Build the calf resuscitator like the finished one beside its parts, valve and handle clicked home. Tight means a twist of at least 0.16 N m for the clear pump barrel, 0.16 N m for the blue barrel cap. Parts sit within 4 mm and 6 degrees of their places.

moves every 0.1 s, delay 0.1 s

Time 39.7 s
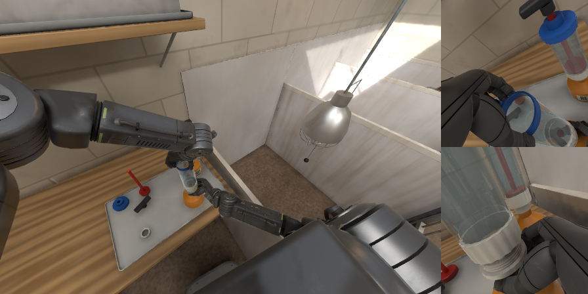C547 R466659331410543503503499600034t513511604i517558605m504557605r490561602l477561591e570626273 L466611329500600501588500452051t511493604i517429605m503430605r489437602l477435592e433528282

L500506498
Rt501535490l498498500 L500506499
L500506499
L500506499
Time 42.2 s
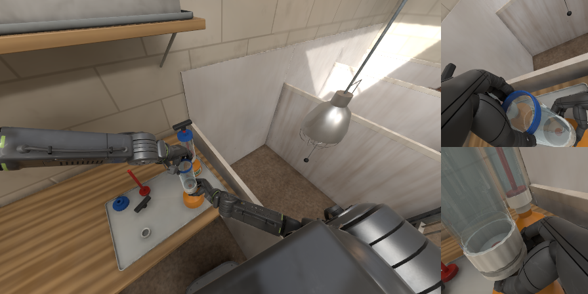C547 R466659331410544503503499600034t513510604i519557605m503557605r490561602l477561591e570626273 L465614330500600500443500418051t513493605i518429605m503430605r489437602l477435592e403532268

L500501502500548499500
L499501501499555499500
L499501500499562498500
L501502499499566498500
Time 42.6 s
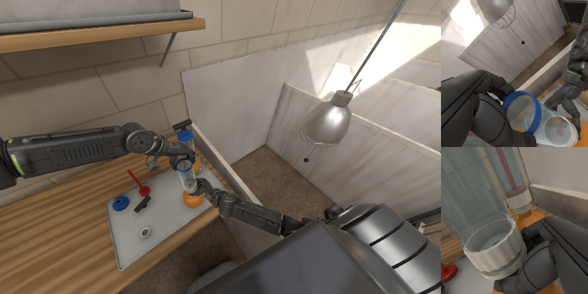C547 R467659331410544504504499600034t513510604i519558605m503557605r490561602l477561591e570626273 L466613331499600500412499453051t513493605i518429605m504430605r489437602l477435592e398548268

L502502499499568498500e541528530
L503502499499564499500e551506534
Re499500499 L503502498499555499500e554482532
L502502498499543500500e554462527
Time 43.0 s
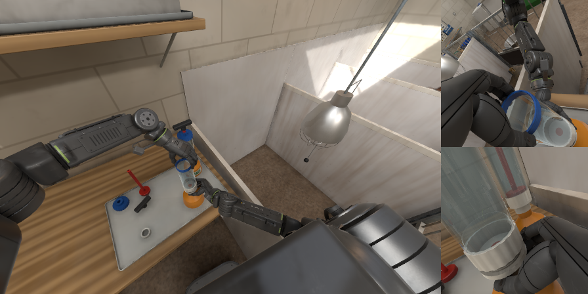C547 R466659331410544504504499600034t513510604i519558605m503557605r490561602l477561591e570626273 L466614331501600499403501525050t513492605i518428605m504430605r489437602l477435592e408560276

L500501500500527500500e542464518
hold
hold
hold
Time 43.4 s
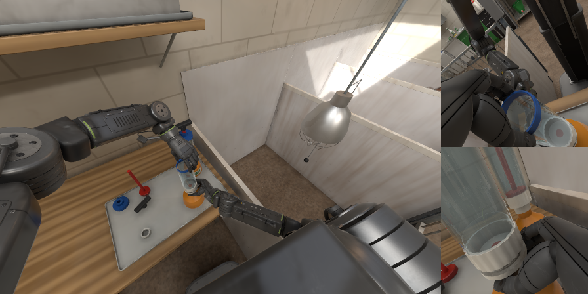C547 R466660331410544504503499600034t513510604i519558605m503557605r490561602l477561591e569626273 L466614331501600498420502560051t513493605i518428605m504430605r489437602l477435592e421549283

hold
L500499499500500500500
L500499499
hold
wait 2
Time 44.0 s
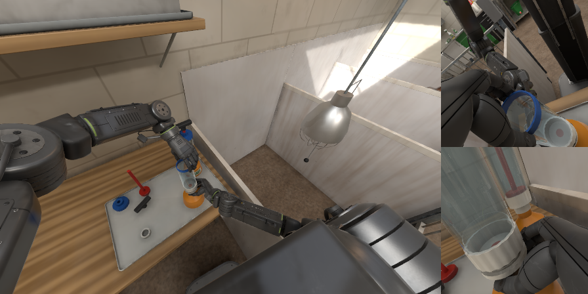C547 R466659331410544503503499600034t513510604i519558605m503557605r490561602l477561591e570626272 L466614331501600498420502561051t513493605i518428605m504430605r489437602l477435592e422548283

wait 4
L500501499500499500500t500476496i499515498m501510498
L499502499500498500500t500494500i500504500m500502500
L499502499500497500500t500501500i500499500m500499500r500499500l500499500e496507499
L499502499501494501500t500501500i500499500m500499500r500498500l500498500e492505497
L499502498502485503500t500502500i500499500m500499500r500497500l500497500e483503494
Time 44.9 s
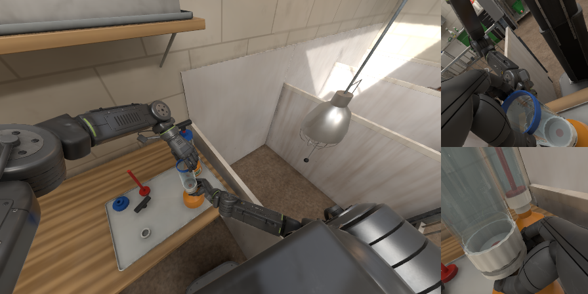C547 R466659331410544503503499600034t513510604i519558605m503557605r490561602l477561591e570626273 L466614331501600498419502559054t512494605i518427605m504429605r489437602l477435592e422549283

L499502498503473505500t500502500i500498500m500498500r500497500l500497500e472502488
L499500497503456506500t500507499i500494500m500494500r500491500l500492500e459503480
L499500497502443507500t500510500i499487500m500488500r500484500l500485497
L500499498502434507500t500509500m500487499r500484500l500487496e470471477
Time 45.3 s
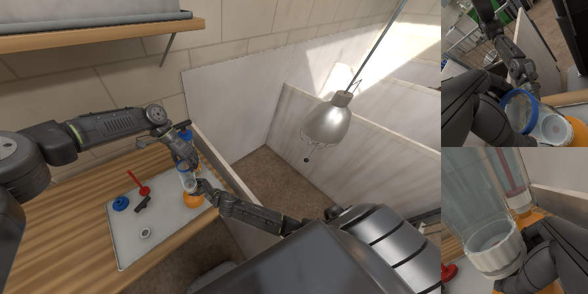C547 R466659331410544503503499600034t513510604i519557605m503557605r490561602l477561591e570626272 L466615330494600500404494528064t512499604i518421605m504423606r489429602l476427592e410549277

Rt500536489m500492498 L502499498501430506500t500504500i499496500m500494500
L502499498499430506500i500502501m500501500
L502500498497431505500i500504501e533434497
L501500499496431504500i500503500e551437502
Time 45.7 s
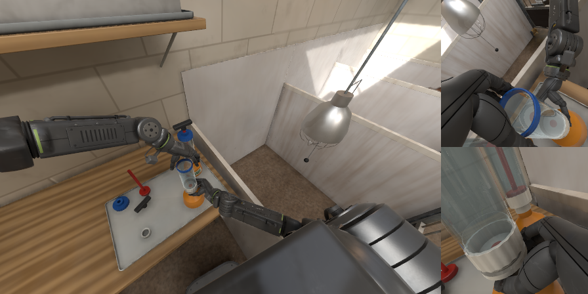C547 R467659331410544503503499600034t513510604i519557605m503557605r490561602l477561591e571626273 L466615330488599495409487460079t512505604i517414605m504415605r489416602l477419589e408536273

L501500500495432504500e559448503
L500499500496431502500e553464504
L499499500498430501500e534485504
L498499500500428501500e512505507
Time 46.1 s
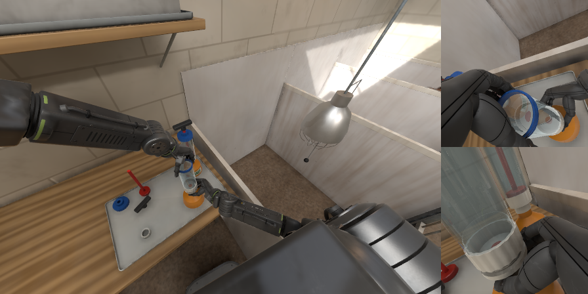C547 R466659331410544503503499600034t513510604i519557605m503557606r490561602l477561591e570626272 L466616330493598480464479409076t512505604i518417605m504416605r489416602l477419589e425518274

L497499500501428501500e496523511
L497499500502427501500e489536515
L497499500501427501500e494537516
L498499498501427501500e501539517
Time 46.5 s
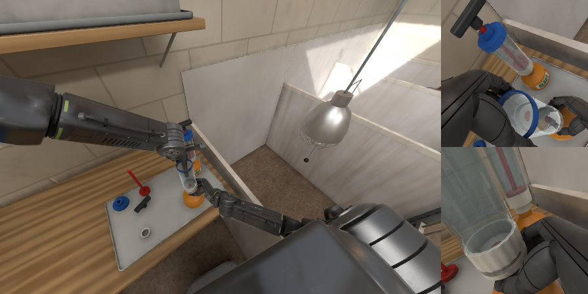C547 R466659331410544503503499600034t513510604i519557605m503557606r490561602l477561591e570626273 L466615330509598481542478412076t512505604i517417605m504416605r489416602l477419589e426522277

L499500497500428501500e506538516
L500500496499428501500e518525514
L499500496499428500500e531507511
L500500495499428500500e541494508
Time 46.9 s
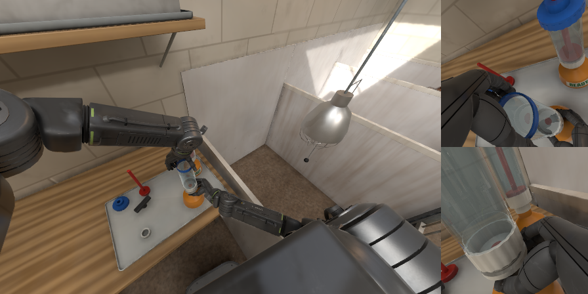C547 R466659331410544503503499600034t513510604i519557605m503557606r490561602l477561591e570626273 L466615330521598496596479481076t512505604i517417605m504417605r489416602l477419589e431533283

L501499496500429501500e542491505
L501498497500437501500e535494503
L501498498500448500500e531495502
L500498499500466500500e523495500
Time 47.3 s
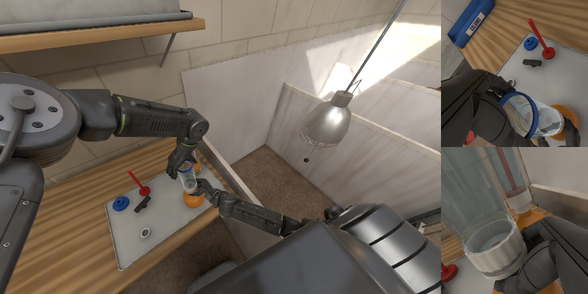C547 R466659331410544503503499600034t513510604i519558605m503557606r490561602l477561591e570626272 L466616330518598510585479548076t512505604i517417605m504417605r489416602l477419589e440531284

L500499499500482500500
hold
hold
hold
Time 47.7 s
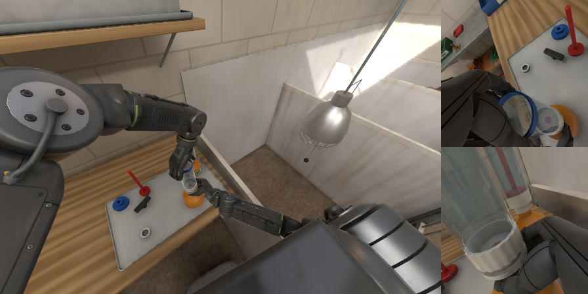C547 R466659331410544503503499600034t513510604i519558605m503557606r490561602l477561591e570626272 L466615330514598515567479572076t512505604i517417605m504417605r489416602l477419589e446529284

hold
L500500498500501500500t500495500i500505500m500504500r500505500l500505502
L500500498500502500500t500494500
L500500498500503500500t500495500i500505500m500505500r500505500l500506502e495504501
L499499499500503500500t500495500i500505500m500505500r500505500l500505500e493504501
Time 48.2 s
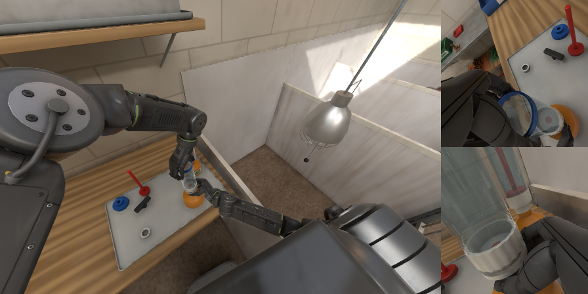C547 R466659331410544503503499600034t513510604i519557605m503557606r490561602l477561591e570626272 L466615330514598515568480571067t512500604i517421605m504420605r489421602l477425592e446529284

L499499499500503500500t500495500i500505500m500505500r500505500l499503500e494504501
L499499499500503500500t500495500i500505500m500505500r500505500l499500499e495504501
L500500498500504500500t500495500i500505500m500505500r500505500l499498499
L500499499500507500500t501500500i500501500m500505500r500505500l499498498
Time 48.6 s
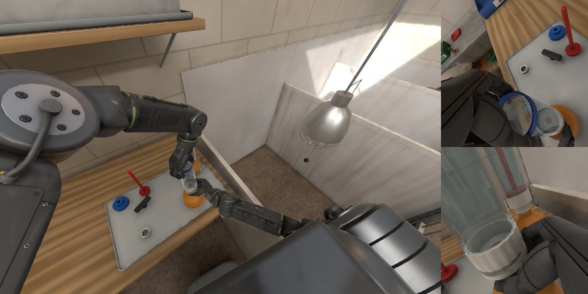C547 R466659331410544503503499600034t513510604i519558605m503557606r490561602l477561591e570626273 L466615330515598514571480568057t513496604i517426605m504426605r489428602l478432593e444531284

L499499499500515500500t500493500i500504500m500501499r500504500e494501500
L499500499500527499500t500477498i500511500m500504499e486503500
L499500499500543499500t501464494i500518499m500508499e476505499
L499500500500557499500t501464492i500521498m500511499e467509498
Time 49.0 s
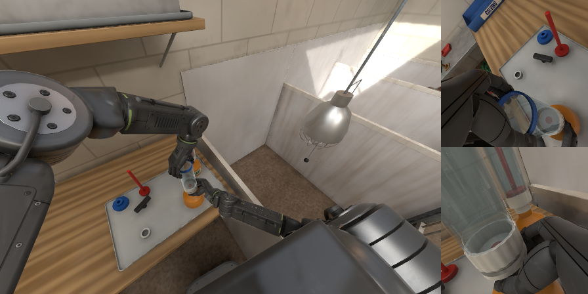C547 R466659331410544503503499600034t513510604i519557605m503557606r490561602l477561591e570626272 L466615330517598510583480553054t513493605i518426605m504426605r489431602l477430592e442531284

Rt502536489i498484495 L499500500501566500500t501464491i499523497m500513498r500502500l500502500e459512496
L499500500501571500500t501465491e459511494
L499500500501572499500e463501490
L500500500501572499500r500505500
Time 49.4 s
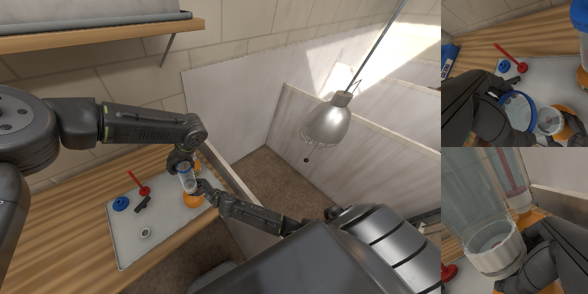C547 R466659331410544504503499600034t513510604i517558605m503557606r490561602l477561591e570626272 L466615330519598494594480473053t514492605i517426605m503426605r489432602l477431591e428534282

L500500500500572499500
L501500499500572499500e459507485
L500500499500572499500e456516484
L500500499500572499500
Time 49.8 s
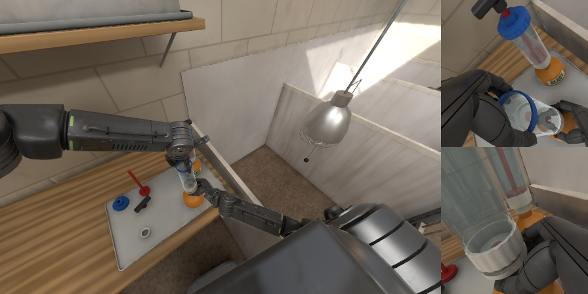C547 R466659331410544504503499600034t513511604i517558605m503557606r490561602l477561591e570626273 L466615330511598482552479417053t514492605i517426605m503426605r489434602l477432591e420533279

L500500498500572499500t499465491i500524497
L500500498500572499500e473513487
L500500498500572499500
L500500499500572499500
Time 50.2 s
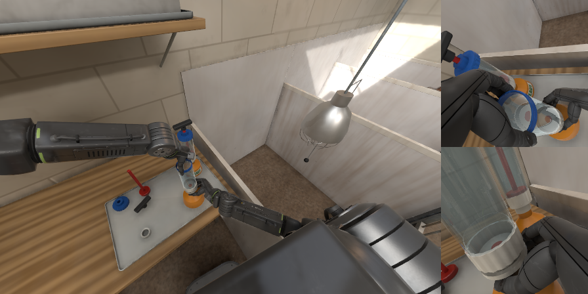C547 R466659331410544504503499600034t513511604i517558605m503557606r490561602l477561591e570626273 L466615330494598480474479406053t514491605i518426605m503426605r489433602l477432591e408538274

L500500499500572499500
L500500498500571499500t498465491m501514498r501504499
L500500498500572499500
Rt500535490m501491497r500496499 L500500497499572499500e516529512
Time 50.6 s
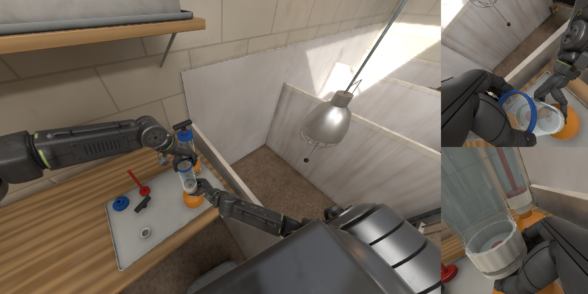C547 R466659331410544504504499600034t513511604i517558605m503557606r490561602l477560591e570626273 L466616330480598493409479463053t513491605i518426605m503426605r489433602l477432591e404551273

L500500497499573500500e526518518
L501501497499573500500e534502520
L501501498499572500500e542489523
L500500498499572501500e548476522
